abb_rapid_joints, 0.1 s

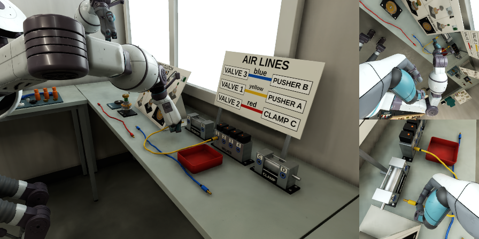R joints -18 121 42 112 -93 64 -29, 738 -337 902, 33 52 -79, -3 -83 -56, 0, tips 25 45 134, 28 63 135, 9 56 79. L joints 138 37 -68 110 132 -63 158, 560 -139 1321, -19 -98 3, 1 2 100, 25, tips 21 -35 153, 30 -81 155, 6 -81 155. Torso joints 328. Camera 279 -1184 1320, 47 80 -37, 86 -50 0
T_ROB_R: MoveAbsJ [-18.4,120.5,42.5,112.1,-92.5,64.2,-29.0], vmax, fine, tool0;
T_ROB_R: g_MoveTo 0.0;
T_ROB_R: Set_thumb [24.7,45.2,133.5];
T_ROB_R: Set_index [28.1,63.4,135.4];
T_ROB_R: Set_middle [8.5,55.6,78.7];
T_ROB_L: MoveAbsJ [137.7,36.8,-68.1,109.7,131.7,-62.5,158.3], vmax, fine, tool0;
T_ROB_L: g_MoveTo 25.0;
T_ROB_L: Set_thumb [21.3,-35.3,153.1];
T_ROB_L: Set_index [29.6,-80.9,154.5];
T_ROB_L: Set_middle [6.1,-80.5,154.5];
Set_torso [328.3];

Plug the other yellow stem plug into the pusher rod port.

T_ROB_R: MoveAbsJ [-19.0,121.3,42.6,110.7,-90.4,64.7,-30.4], vmax, fine, tool0;
T_ROB_R: Set_thumb [27.5,64.4,122.5];
T_ROB_R: Set_index [32.2,44.4,121.8];
T_ROB_R: Set_middle [8.6,55.8,78.8];
T_ROB_L: MoveAbsJ [137.7,36.8,-68.1,109.8,131.8,-62.5,158.3], vmax, fine, tool0;
T_ROB_L: Set_index [29.6,-81.1,154.6];
